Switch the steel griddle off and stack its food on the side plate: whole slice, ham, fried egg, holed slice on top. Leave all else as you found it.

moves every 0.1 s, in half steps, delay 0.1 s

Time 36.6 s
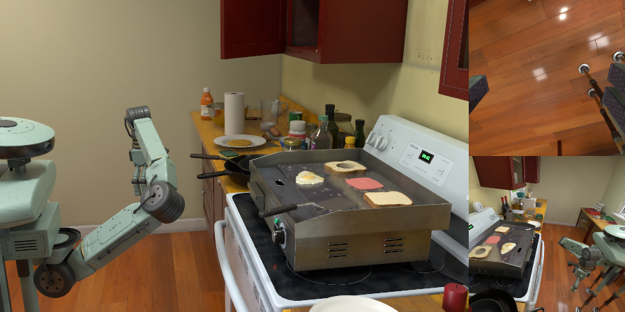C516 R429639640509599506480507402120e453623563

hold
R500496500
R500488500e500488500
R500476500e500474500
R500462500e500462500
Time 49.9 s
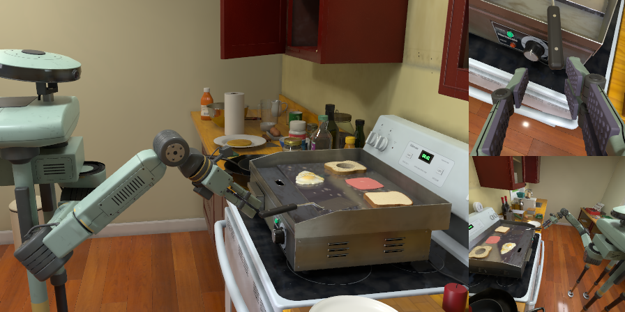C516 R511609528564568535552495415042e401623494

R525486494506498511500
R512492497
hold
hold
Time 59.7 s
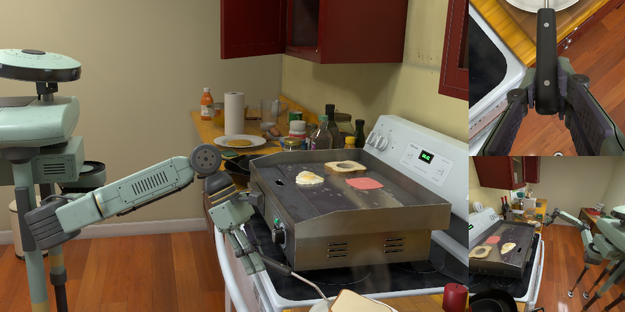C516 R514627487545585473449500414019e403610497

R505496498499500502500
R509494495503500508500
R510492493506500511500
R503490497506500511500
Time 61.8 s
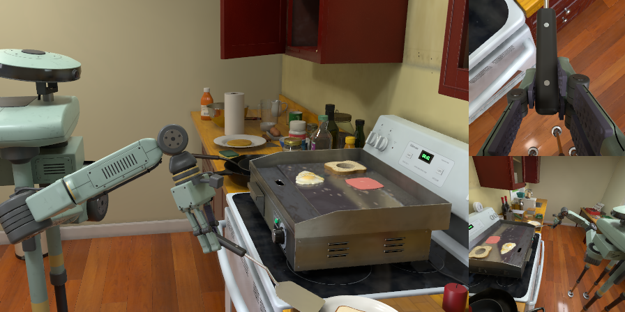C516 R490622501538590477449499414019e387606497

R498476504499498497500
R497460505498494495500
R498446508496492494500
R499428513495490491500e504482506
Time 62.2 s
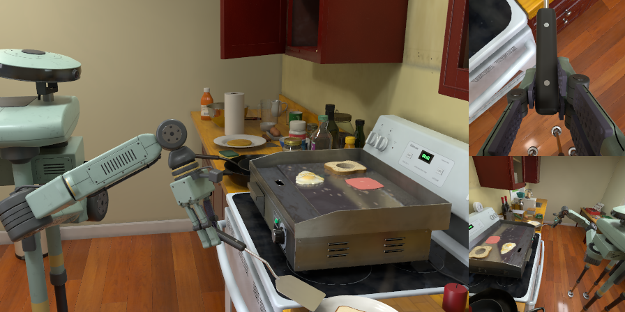C516 R490616502540589477451500413019e387603498

R499420522495486491500
R504428544496482489500
R515444568496478489500
R524464586496476489500
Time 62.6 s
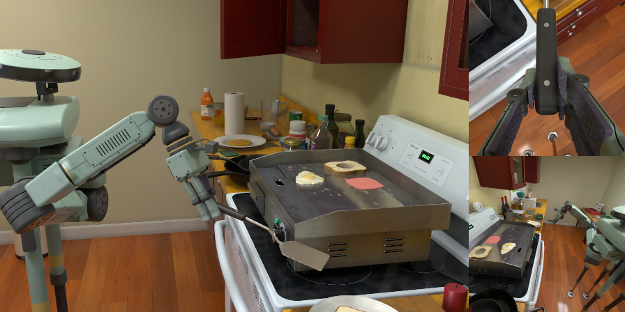C516 R490602509548586480461500408019e390599499

R529478595496474489500
R532488598498474490500
R534490599499476493500
R538490605499476497500
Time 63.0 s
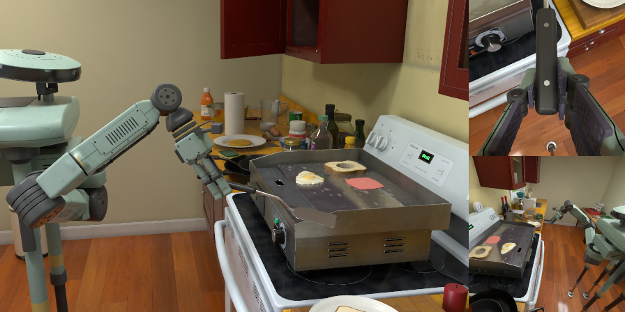C516 R496597528556582487478500402019e397597500

R538494605500478500500
R539494606499478502500
R540496604501478503500e587492522
R541496602501478503500e598506525
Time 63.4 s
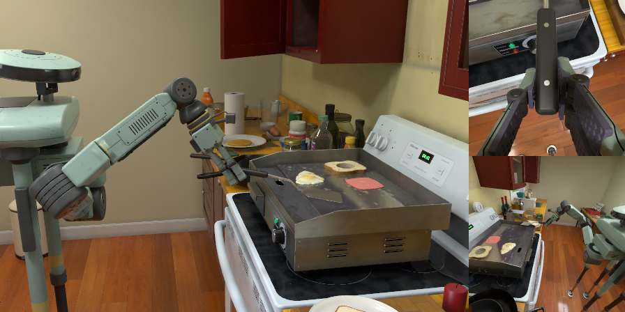C516 R505596550556583495494499400019e412592505

R544498601501478503500e591500531
R544498601501478503500
R541498598500482500500
R533510590500486500500
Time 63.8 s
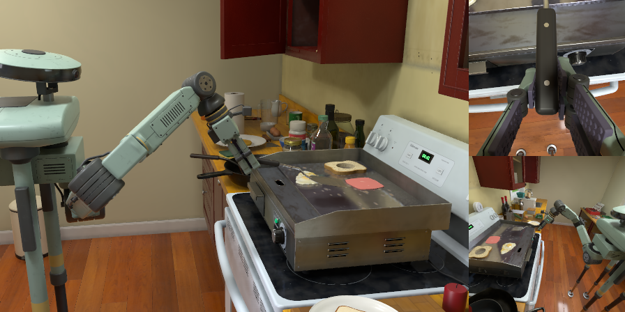C516 R514596570553585504509499400019e430590512

R525522584500490500500e562510533
R514534575500494500500e562530524
R508540565501496498500
R502534547
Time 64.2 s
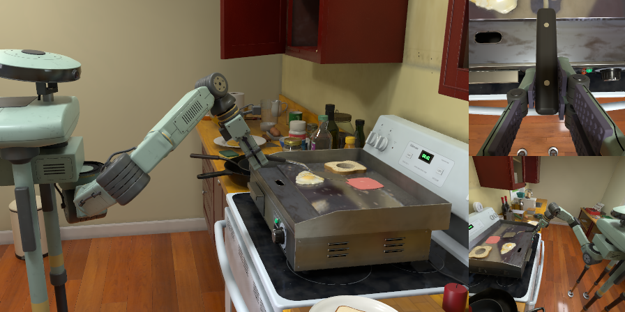C516 R518601587552585507515499401019e441593518

R501522531
R500510515
hold
hold
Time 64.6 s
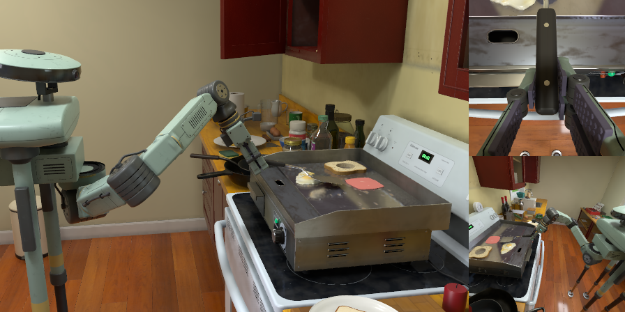C516 R519605593552585508516499401019e443593519

hold
hold
hold
R508508502
R516516503
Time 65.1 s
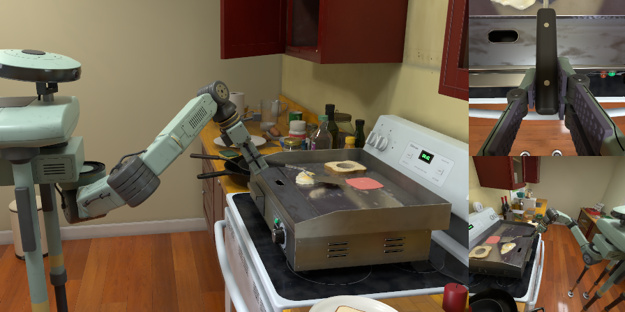C516 R519606593552585508516499401019e443593519

R528520506
R536514508
R542510508501500498500
R547506508501500498500
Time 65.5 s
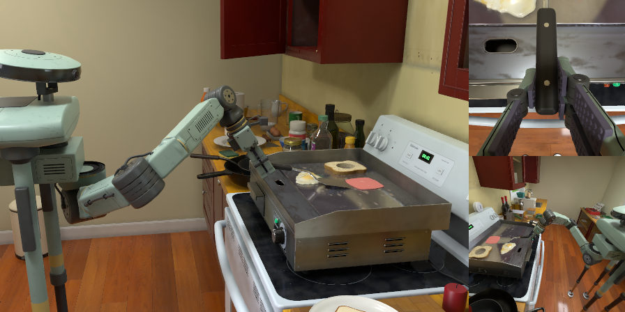C516 R526609594553584508516500401019e447595521

R551506508
R551504508500500500500
R550506510
R550506510500500500500
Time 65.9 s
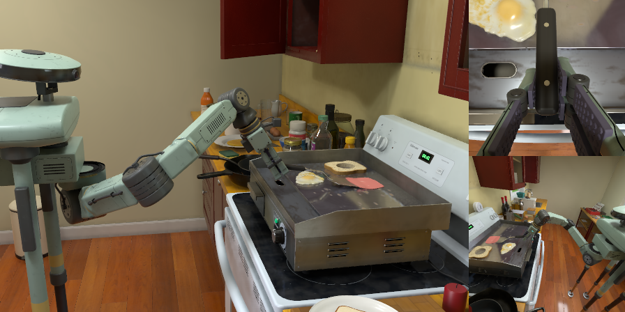C516 R537610596554584509516500401019e452595526

R550506510
R550504510501500498500
R543502507500500496500
R532502506
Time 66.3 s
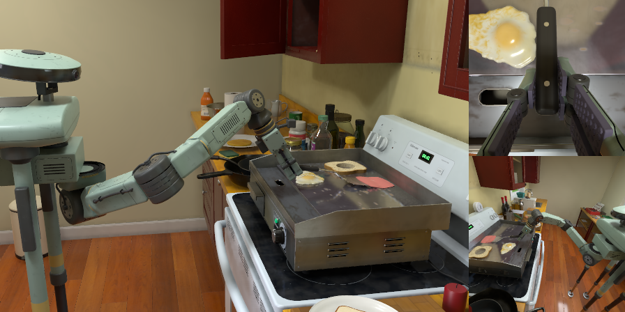C516 R546611598554584509516500401019e457595532

R516500503
R506498501
hold
hold
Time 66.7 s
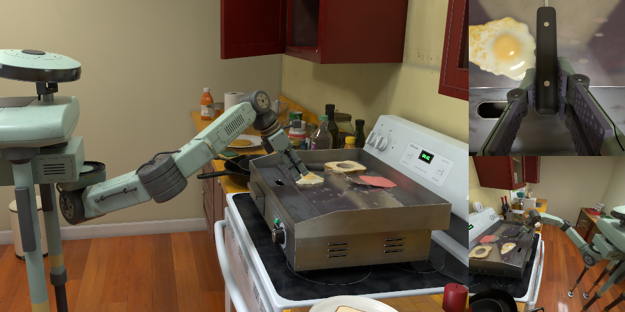C516 R549611598554583508516500401019e458596533

R500500500501500498500
R497498501502500496500
R494498499502500492500
R491496496502500490500
R488494488503502488500
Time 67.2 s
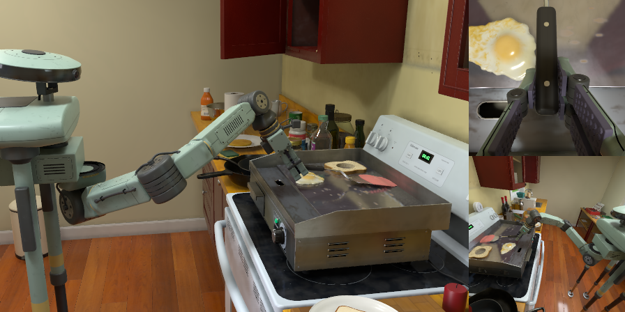C516 R548611598557582509516500401019e456596530

R483486479503502488500
R479478464501504489500
R477470450502508492500
R474464437502510492500
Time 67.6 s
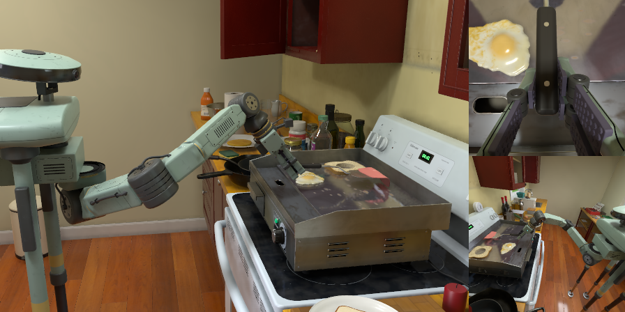C516 R544608593563577509514500401019e450596524

R472462428502512492500
R470466422500512491500e452500460
R470474418501514494500e452506460
R467484408500516496500
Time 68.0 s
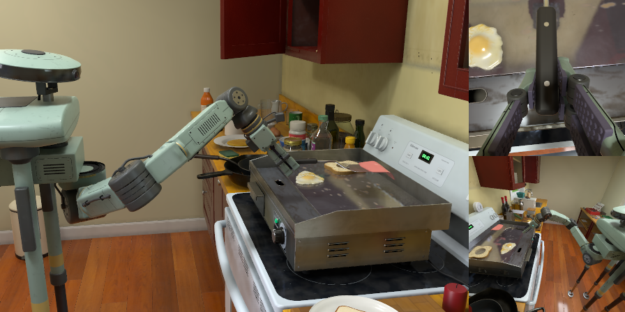C516 R538601578568574503505500400019e440596515

R465492403501518498500
R466496401501520498500
R467500399500520500500
R468500397498520499500
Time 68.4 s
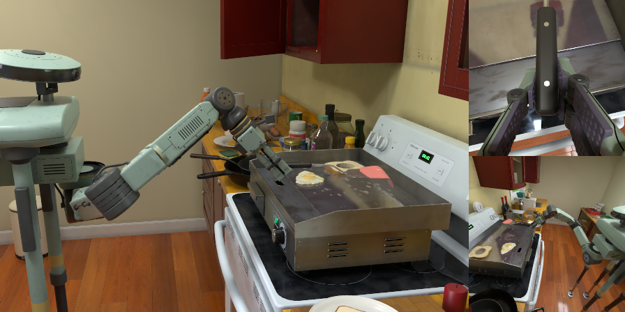C516 R531599558568573495492501400019e428598508

R469500400498520499500
R472500399500520500500
R473506400500520500500
R475514401500520500500
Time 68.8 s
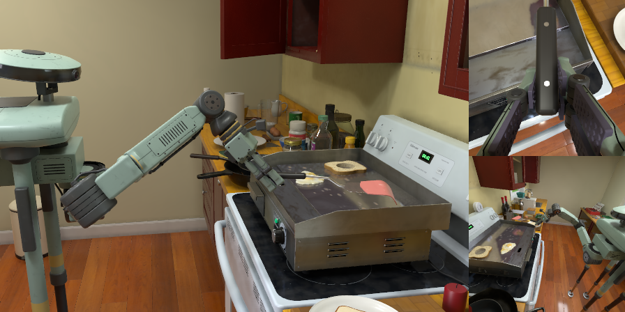C516 R525599537566573486478501402019e417600503

R474524402498518499500
R475534407500518500500
R476544412500518500500
R478550413500518500500
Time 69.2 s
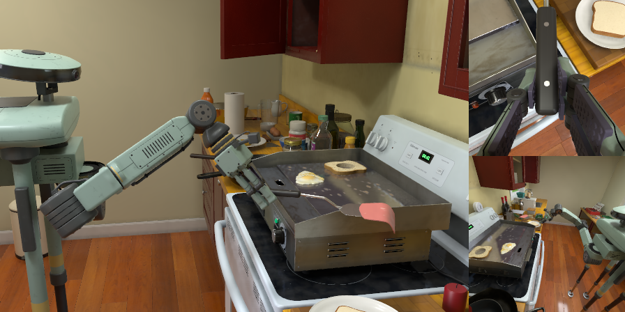C516 R519605517564574477466501406019e408605498

R478554413499516502500
R477554415501516503500
R480550423499514502500e470536488
R483552431500514500500e478538490
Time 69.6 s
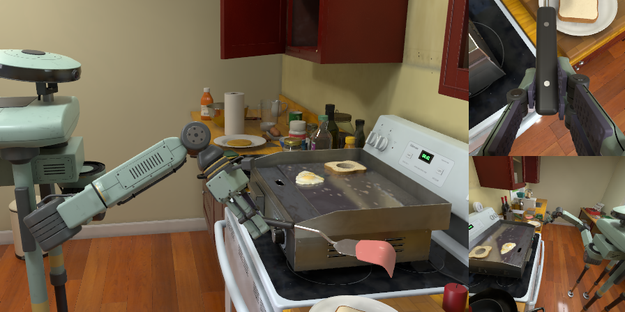C516 R515616500559575471455501411019e400612496

R488550444501510503500
R493548464501506503500
R496542480501504503500
R499532493501502503500
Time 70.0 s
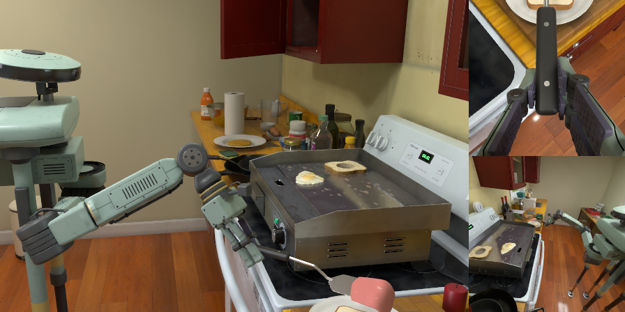C516 R513627490556577468450500414019e398618494

R501520498
R500510500
hold
hold
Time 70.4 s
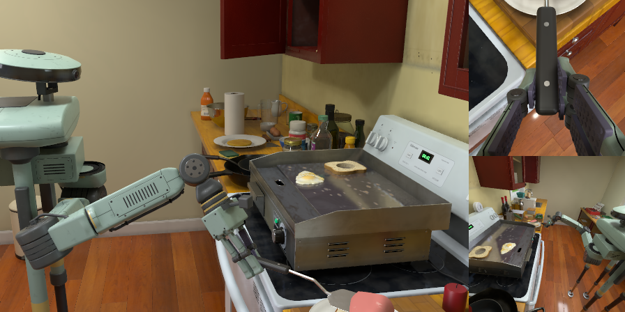C516 R513631489554578468449500414019e398620494

hold
hold
R499488502502502505500
R499474502508502512500
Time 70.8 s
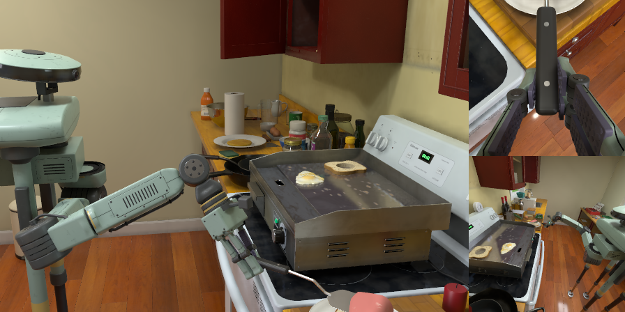C516 R512631489554578468449500414019e398619494

R502458501512500521500
R505448498514500526500
R509438495516500532500
R514434493517500534500
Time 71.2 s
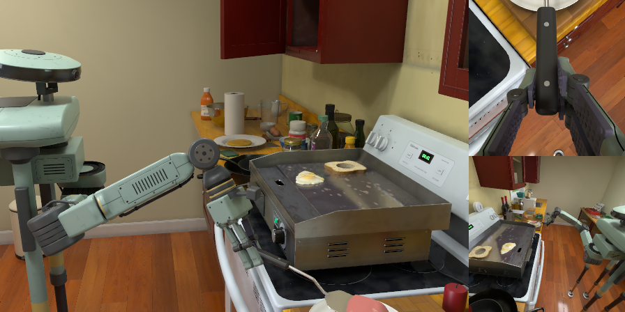C516 R513622489540589476449500414019e411607499

R518436490518500533500
R523440488515500529500
R522454486512502523500
R521464488509502519500
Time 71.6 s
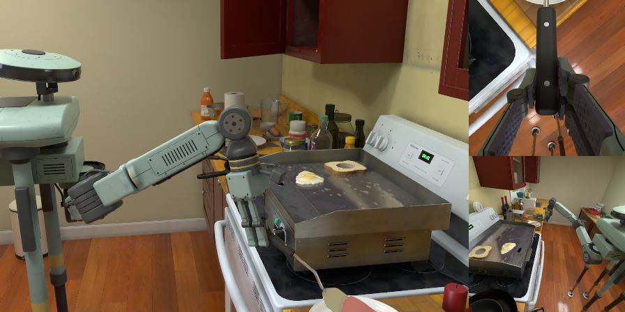C516 R517609487517598490449500414019e432594512

R514472489508500517500
R502478496504500511500
R487490505e498484508
R473502510e456494467
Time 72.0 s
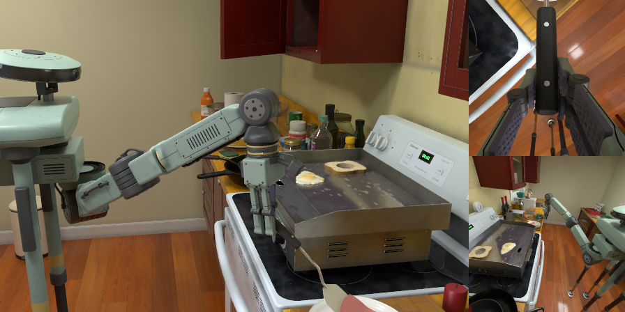C516 R519604487507600495449500414019e442589522

R466508513499502497500
R457514522497500492500e420520435
R445520530496500489500e405530430
R436524534493500486500
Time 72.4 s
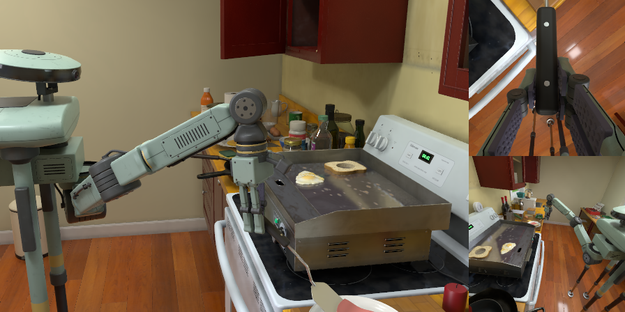C516 R511606491510599492449499414019e426592510

R432524537492500483500
R441522532493500486500
R453518527495500487500
R474512514
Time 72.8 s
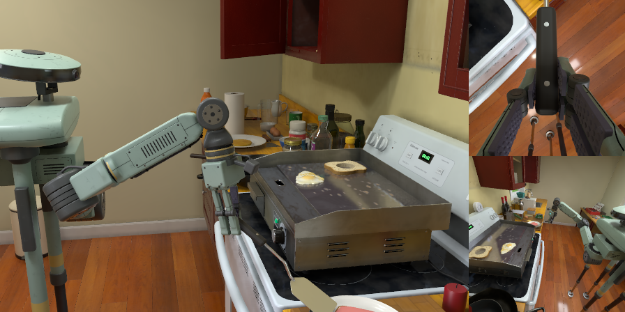C516 R499611498520597487449499414019e407597501

R489504506500500496500
R500500500
hold
hold
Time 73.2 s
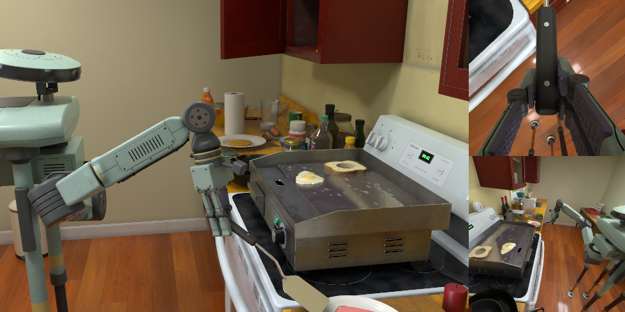C516 R496612499523596486449500414019e405598501

hold
hold
R501498498
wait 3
R497494503497500497500
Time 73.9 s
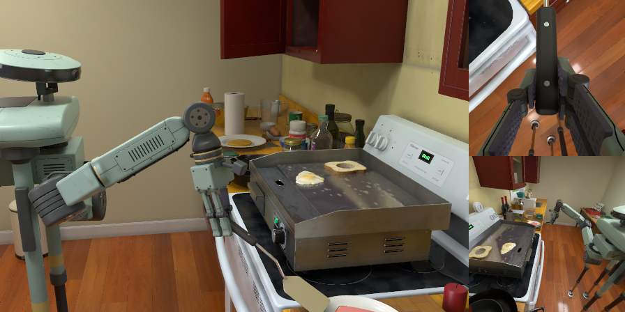C516 R497612499523596486449500414019e405598501

R495488506496498494500
R489478510494496489500
R484472515491492485500
R482464520489490480500
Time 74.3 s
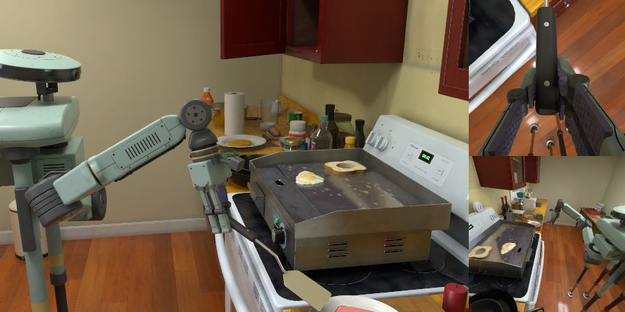C516 R495609500528595484451500413019e400598500

R485458528489486475500
R491460549491482476500
R498466572492478479500
R507476589494476484500
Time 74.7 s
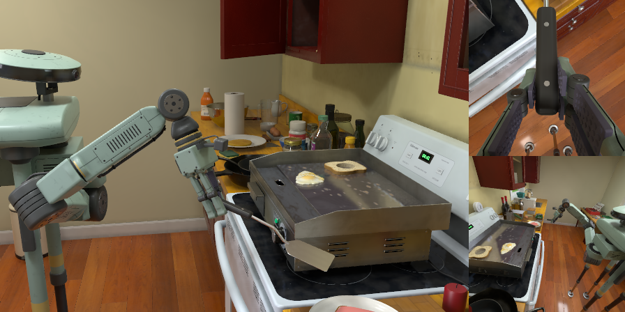C516 R493601508544588481461500408019e394599499

R512482598496474489500
R513486607499474493500
R507486609498478495500
R496490610499486497500
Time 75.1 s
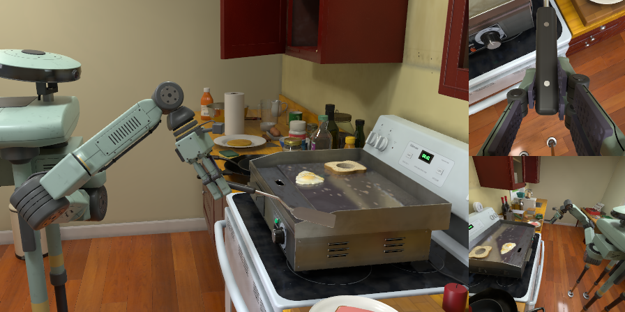C516 R495597529553584487477500403019e398597500

R485492610500490500500
R478492611501494503500e543478516
R477494613503494503500e568490516
R478494611503494503500e581496520
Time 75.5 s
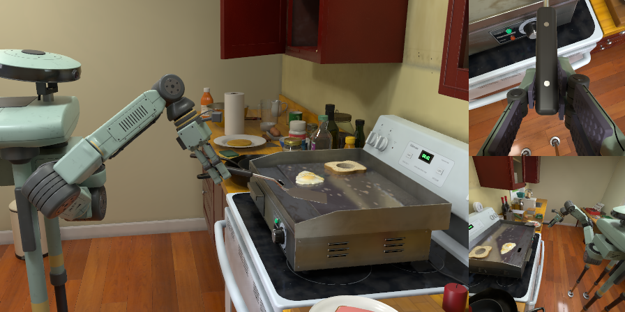C516 R492595551553584490483499401019e407592504

R476494610503496503500e589494527
R476494610500496504500e589486536
R476494610500494504500e587480546
R477494608e575472552
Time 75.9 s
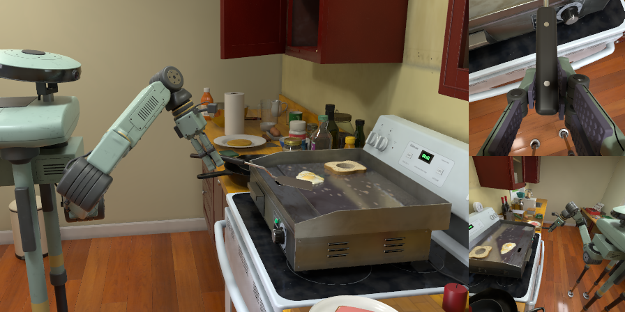C516 R487594574551586492486499401019e425589511

R475492612501496503500e569466560
R477494613501494503500
R480498612503494503500
R482508606501496503500
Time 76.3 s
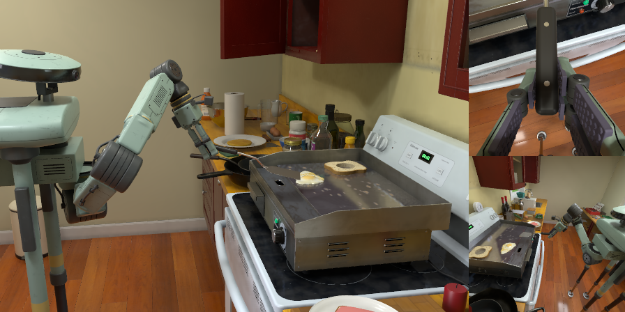C516 R483593597548587494490499401019e437580524

R485520601501498503500e541468565
R492532589502498501500e550488558
R498538572e549504547
R501534551e537506535
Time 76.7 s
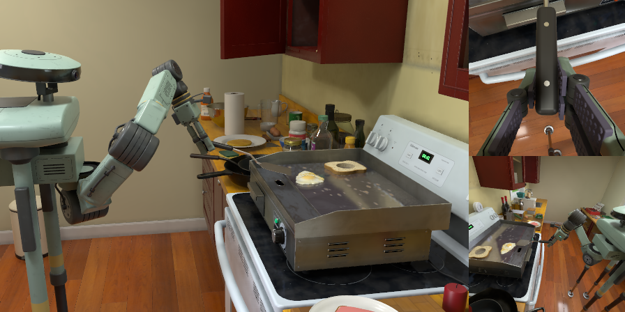C516 R480598617547588495491499400019e446576536

R500526533e523504522
R500512515e511502509
R500504504
hold
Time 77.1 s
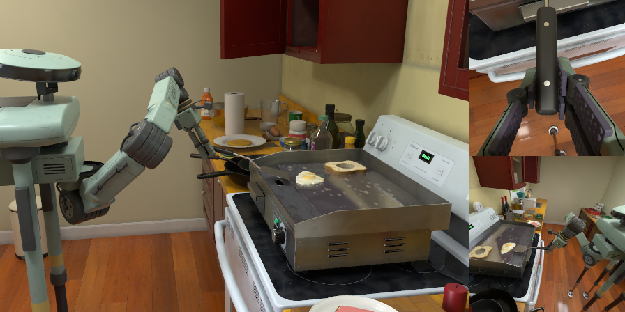C516 R480603623547588496491500400019e449576539

hold
R509508500
R519518498499500497500
R532524497500500496500
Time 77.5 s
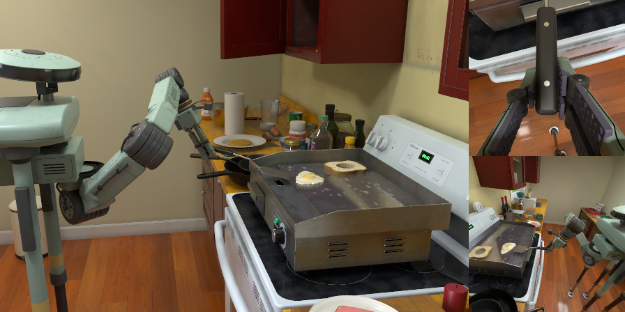C516 R481604623547588496491500400019e449577539

R541522497499500493500
R548518496500500491500
R550518497500500491500e522530499
R554514496499500493500e536542503
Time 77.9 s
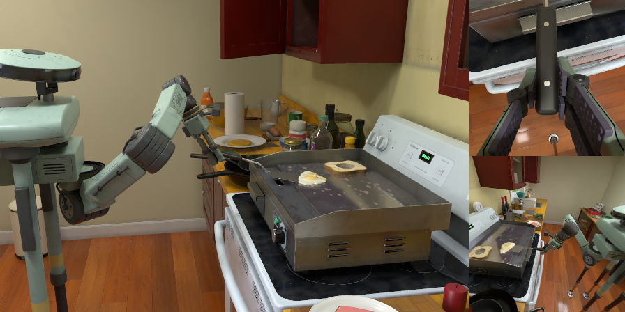C516 R490608622551586495491500400019e452581538

R556512497e532536506
R554508496500500496500
R554506496
R556502497
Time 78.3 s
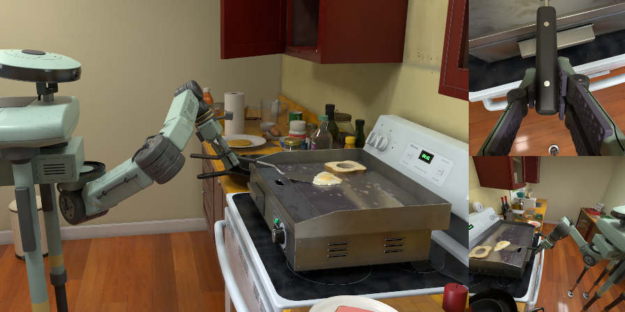C516 R501611621553585495492500400019e456586539

R556500497
R557500495
R555500495
R556500493501498498500
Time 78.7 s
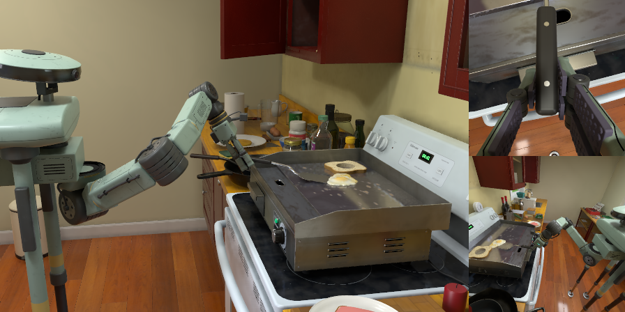C516 R513611620553584495491500400019e459588540

R555500490501496498500
R556500479500492500500
R554498468500486500500
R557500452501480498500
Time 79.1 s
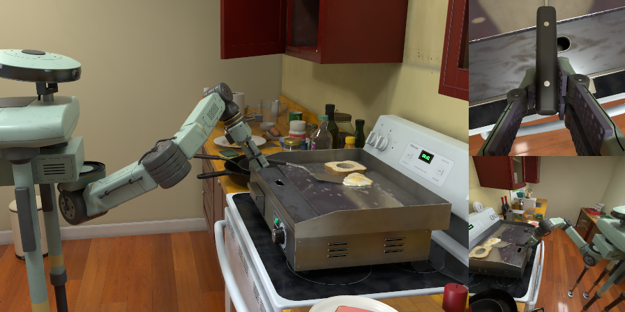C516 R524611617553585498496500400019e460591539

R559500443499476497500
R561500449499478497500
R560498466500482500500
R558498483501490498500
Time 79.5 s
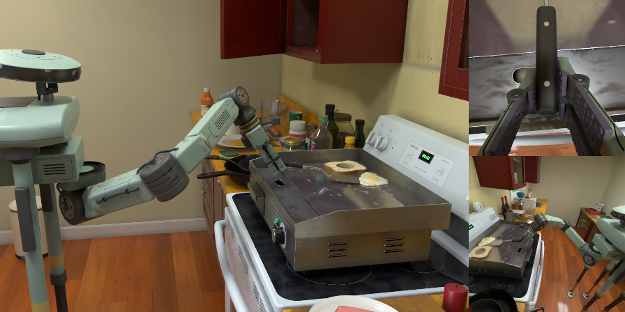C516 R537611607553584506512500401019e459597534

R559500496499494497500
R557500504
R553500509
R547498508
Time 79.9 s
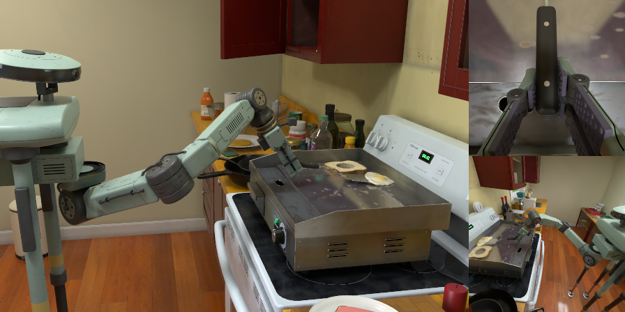C516 R549611606553585508516500401019e463597539

R536500508
R518496504501500494500
R497496501502500490500
R480496495503500484500
